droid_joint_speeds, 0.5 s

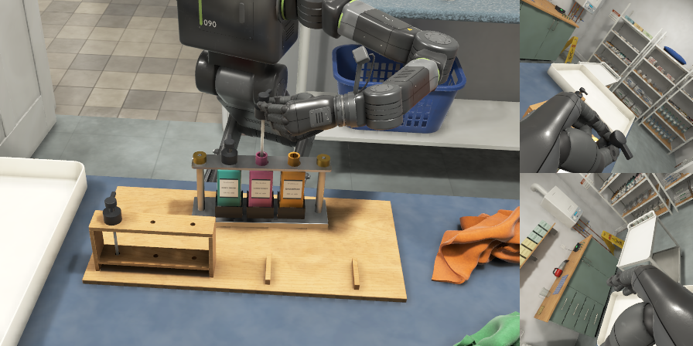R joints 118 50 -67 118 -128 93 -25, 498 -187 537, 83 53 -18, 50 -85 -17, 96, tips 15 -12 123, 21 106 124, 4 106 125, -13 107 122, -28 104 102. L joints 76 72 -69 83 160 -63 2, 475 281 293, -32 -92 -24, -94 33 -2, 0, tips 16 -37 124, 16 -55 125, 6 -45 62, -10 -43 56, -22 -42 51. Torso joints 296. Base. Camera 1506 694 933, -75 -31 -59, -40 92 3

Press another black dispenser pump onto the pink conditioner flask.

[0.00, 0.00, 0.00, 0.00, 0.00, 0.00, 0.00, 0.00, 0.000, 0.000, 0.000, 0.000, 0.000, 0.000, 0.000, 0.000, 0.000, 0.000, 0.000, 0.000, 0.000, 0.000, 0.000, -0.65, -0.10, 0.47, -0.06, -0.13, 0.00, -0.20, 1.00, 0.000, 0.000, 0.000, 0.000, 0.000, 0.000, 0.000, 0.000, 0.000, 0.000, 0.000, 0.000, 0.000, 0.000, 0.000, -0.001, 0.000, 0.000, 0.000]
